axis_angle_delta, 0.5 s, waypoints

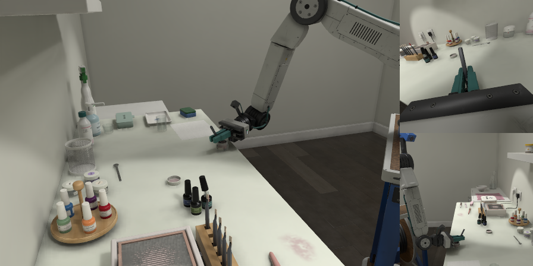R 865 177 791, 33 93 -12, 94 -34 0, 8. Camera 358 1107 1222, 49 -80 -36, -86 -51 -3

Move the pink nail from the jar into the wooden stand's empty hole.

position: 0.1 1.4 4.6; rotation: -0.73 -0.35 0.59 0.8; gripper: 0.0
